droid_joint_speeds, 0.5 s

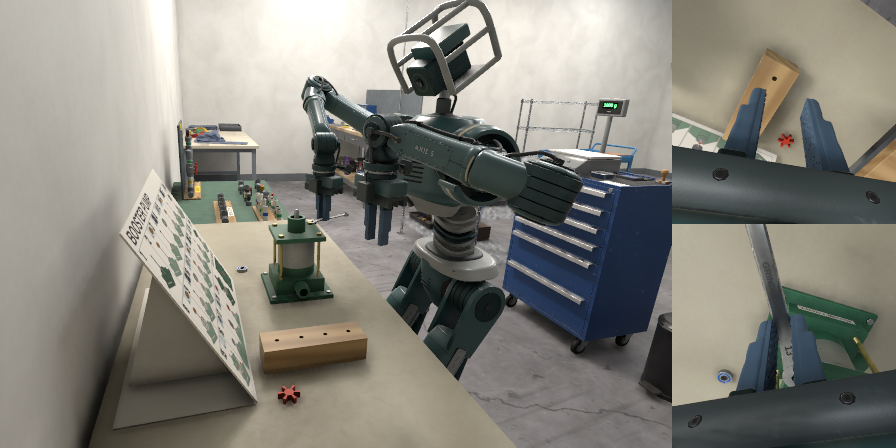R joints 126 36 -126 134 -76 62 55, 308 -133 180, -1 0 -100, -50 86 1, 13. L joints 95 73 -77 134 104 -102 -101, 310 271 252, -1 0 -100, -29 96 0, 31. Torso joints 427. Base. Camera 638 1020 523, -29 -91 -29, -95 29 4

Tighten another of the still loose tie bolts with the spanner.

[0.02, 0.04, -0.02, 0.05, -0.02, 0.00, 0.01, 1.00, 0.00, 0.00, 0.00, 0.00, 0.00, 0.00, 0.00, 0.72, 0.000, 0.000, 0.000, 0.000]
